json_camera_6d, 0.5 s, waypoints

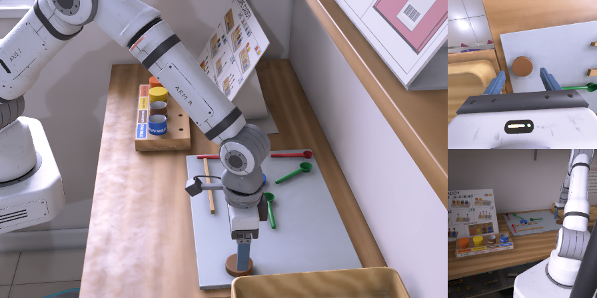R 31 187 1068, -2 83 56, -8 -56 83, 75. Camera 1626, 1 -83 -55
{"arm": {"position": [0.031, 0.187, 1.068], "rotation": [-0.997, 0.027, -0.075, -0.077, -0.555, 0.828], "gripper": 0.075}}

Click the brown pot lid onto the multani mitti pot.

{"arm": {"position": [0.029, 0.219, 1.090], "rotation": [-0.997, 0.028, -0.074, -0.077, -0.554, 0.829], "gripper": 0.075}}
